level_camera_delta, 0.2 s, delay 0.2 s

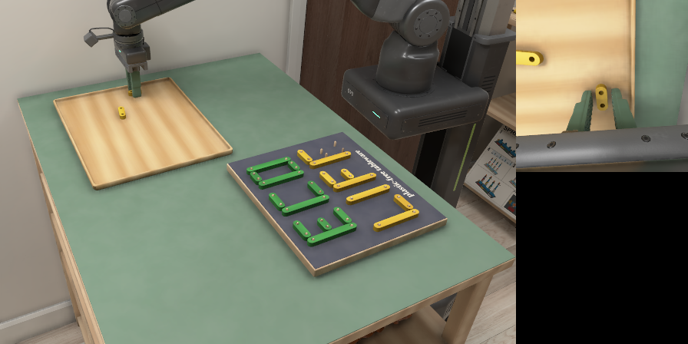R -286 635 1203, 0 100 0, -47 0 88, 24. Base. Camera 654, 2 59 81, 100 -3 0

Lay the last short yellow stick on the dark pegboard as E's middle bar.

R500500500500500500476 B500500500
